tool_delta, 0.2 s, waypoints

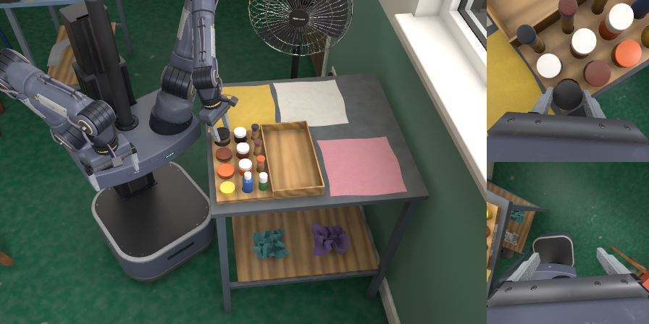R -363 1022 828, 0 100 0, -80 0 -60, 110. L -84 1179 1147, 21 97 -13, -52 0 -85, 55. Base. Camera 1238, -1 76 65, 100 1 0

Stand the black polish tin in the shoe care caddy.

R500500500500500500500 L499500508500500500495 B500500500
